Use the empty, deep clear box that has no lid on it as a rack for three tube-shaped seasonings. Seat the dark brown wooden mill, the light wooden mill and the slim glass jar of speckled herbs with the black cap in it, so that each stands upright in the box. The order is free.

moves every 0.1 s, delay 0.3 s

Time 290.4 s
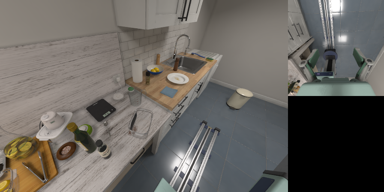C541 R728580337500600500573500432096e709534324

hold
B501500501
B505500504
B511500508
B517500512
B523500516
B529499520
B534498524
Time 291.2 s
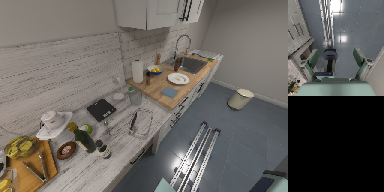C541 R728580336500600500573500432096e709534326

B539498528
B544498531
B549496534
B554494537
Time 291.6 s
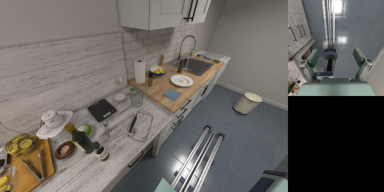C541 R728580337500600500573500432096e709534328

B558492540
B562489542
B565487544
B568485546
